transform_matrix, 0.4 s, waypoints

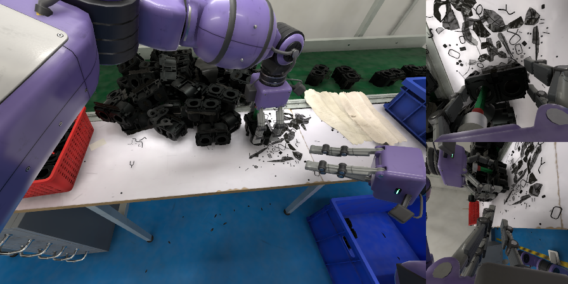R 410 -284 102, 53 75 -39, -23 -32 -92, 20. L 590 -193 59, -1 0 -100, -100 -7 1, 115. Camera 212 -7 462, 62 -6 -78, -10 -100 0
right matrix: 0.818 -0.230 0.527 0.410 -0.575 -0.320 0.753 -0.284 -0.005 -0.919 -0.394 0.102; gripper: 0.020
left matrix: 0.067 -0.998 -0.005 0.590 -0.998 -0.067 -0.001 -0.193 0.001 0.005 -1.000 0.059; gripper: 0.115

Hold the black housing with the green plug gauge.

right matrix: 0.823 -0.190 0.536 0.419 -0.569 -0.272 0.776 -0.266 -0.002 -0.943 -0.332 0.093
left matrix: -0.297 -0.955 0.000 0.526 -0.955 0.297 0.005 -0.199 -0.004 0.002 -1.000 0.083; gripper: 0.090
